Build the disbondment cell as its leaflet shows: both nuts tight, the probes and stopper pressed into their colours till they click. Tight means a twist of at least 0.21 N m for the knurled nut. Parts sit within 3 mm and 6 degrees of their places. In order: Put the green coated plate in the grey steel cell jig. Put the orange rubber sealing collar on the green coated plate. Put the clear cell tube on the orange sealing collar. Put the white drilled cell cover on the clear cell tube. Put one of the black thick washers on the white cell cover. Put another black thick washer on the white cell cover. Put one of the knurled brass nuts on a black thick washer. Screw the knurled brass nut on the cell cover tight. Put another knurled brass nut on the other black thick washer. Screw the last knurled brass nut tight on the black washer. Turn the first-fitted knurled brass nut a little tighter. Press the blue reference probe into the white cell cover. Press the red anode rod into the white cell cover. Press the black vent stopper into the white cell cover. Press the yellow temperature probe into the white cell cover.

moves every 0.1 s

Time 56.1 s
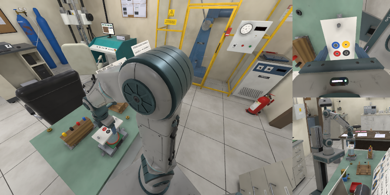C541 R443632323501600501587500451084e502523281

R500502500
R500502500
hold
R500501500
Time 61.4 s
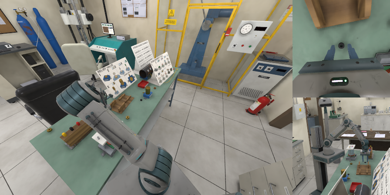C541 R416664374500600500587500450041e443556307

R500509500
R500505500
hold
hold
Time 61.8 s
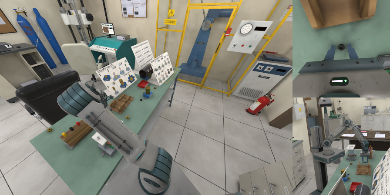C541 R416668374500600500587500450041e443557308

R500500500500500500460
hold
hold
hold
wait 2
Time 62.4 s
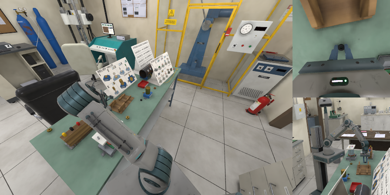C541 R416668374500600500587500450021e443557308

R501489498
R502477493e506488487
R505467482
R508462471
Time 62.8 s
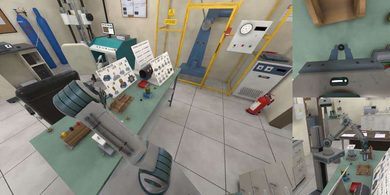C541 R417660370499600500587501451021e446551303

R510460464
R511461460
R511463459
R512463458
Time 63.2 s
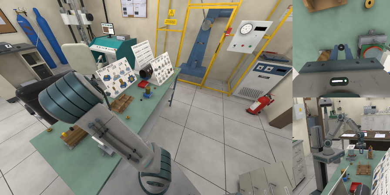C541 R422643354499600501587501451021e459538289

R512464457
R512465456
R511466455
R511466455
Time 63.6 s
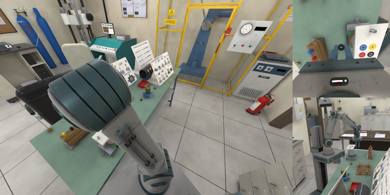C541 R426629338500600501587501451021e480527279

R512467456
R512468455499500500500
R512472456
R510478459
